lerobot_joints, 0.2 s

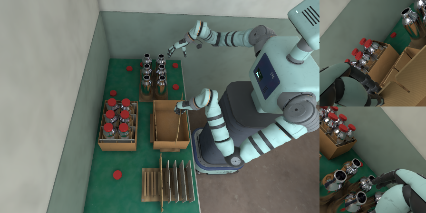R joints 29 47 -4 124 84 -125 78, 460 -287 324, 0 0 -100, 100 0 0, 81, tips 13 -10 103, 20 89 104, 5 90 105. L joints 42 26 -35 117 64 -121 86, 466 78 265, 0 1 -100, -98 19 0, 0, tips 13 -33 105, 21 -45 106, 5 -45 105. Torso joints 305. Base. Camera 640 567 1086, -7 -54 -84, -100 3 6
{"right_j1.pos": 28.8, "right_j2.pos": 46.6, "right_j3.pos": -4.5, "right_j4.pos": 124.1, "right_j5.pos": 84.2, "right_j6.pos": -124.5, "right_j7.pos": 77.7, "right_grip.pos": 100, "right_thumb_x.pos": 12.7, "right_thumb_y.pos": -10.4, "right_thumb_z.pos": 103.3, "right_index_x.pos": 19.8, "right_index_y.pos": 88.9, "right_index_z.pos": 104.3, "right_middle_x.pos": 5.4, "right_middle_y.pos": 89.6, "right_middle_z.pos": 105.3, "left_j1.pos": 42.1, "left_j2.pos": 26.3, "left_j3.pos": -35.1, "left_j4.pos": 116.7, "left_j5.pos": 64.2, "left_j6.pos": -121.5, "left_j7.pos": 86.4, "left_grip.pos": 0, "left_thumb_x.pos": 12.9, "left_thumb_y.pos": -33.3, "left_thumb_z.pos": 105.3, "left_index_x.pos": 20.7, "left_index_y.pos": -44.9, "left_index_z.pos": 106.2, "left_middle_x.pos": 5.5, "left_middle_y.pos": -45.1, "left_middle_z.pos": 105.5, "t1.pos": 304.7, "forward.pos": 0.0, "left.pos": 0.0, "turn_left.pos": 0.0}

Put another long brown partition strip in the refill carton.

{"right_j1.pos": 28.8, "right_j2.pos": 46.6, "right_j3.pos": -4.5, "right_j4.pos": 124.1, "right_j5.pos": 84.2, "right_j6.pos": -124.5, "right_j7.pos": 77.7, "right_grip.pos": 100, "right_thumb_x.pos": 12.6, "right_thumb_y.pos": -10.3, "right_thumb_z.pos": 103.3, "right_index_x.pos": 19.3, "right_index_y.pos": 89.0, "right_index_z.pos": 104.3, "right_middle_x.pos": 5.4, "right_middle_y.pos": 89.6, "right_middle_z.pos": 105.3, "left_j1.pos": 43.2, "left_j2.pos": 22.6, "left_j3.pos": -38.0, "left_j4.pos": 117.0, "left_j5.pos": 63.6, "left_j6.pos": -124.7, "left_j7.pos": 90.0, "left_grip.pos": 0, "left_thumb_x.pos": 13.8, "left_thumb_y.pos": -40.7, "left_thumb_z.pos": 103.0, "left_index_x.pos": 19.8, "left_index_y.pos": -41.6, "left_index_z.pos": 105.2, "left_middle_x.pos": 5.2, "left_middle_y.pos": -41.6, "left_middle_z.pos": 103.9, "t1.pos": 304.7, "forward.pos": 0.0, "left.pos": 0.0, "turn_left.pos": 0.0}
